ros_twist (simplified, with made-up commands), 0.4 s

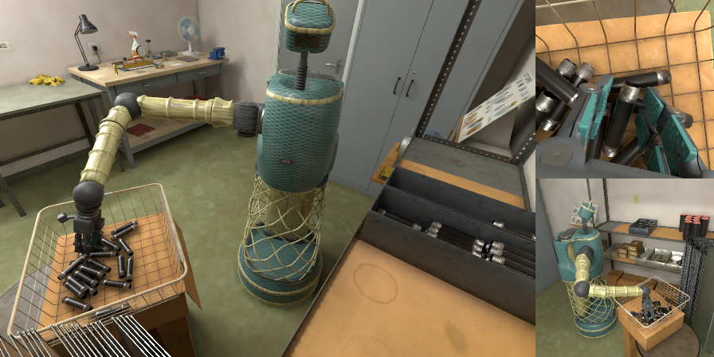R 684 -630 790, 18 -25 -95, -94 -32 -9, 40. Base. Camera 1150 143 1587, -79 -18 -58, -26 96 6

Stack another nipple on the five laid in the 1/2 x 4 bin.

twist: {linear: {x: -0.002, y: -0.001, z: 0.000}, angular: {x: 0.00, y: 0.00, z: 0.00}}
gripper: {position: 0.000}
cmd_vel: {linear: {x: 0.000, y: 0.000}, angular: {z: 0.000}}
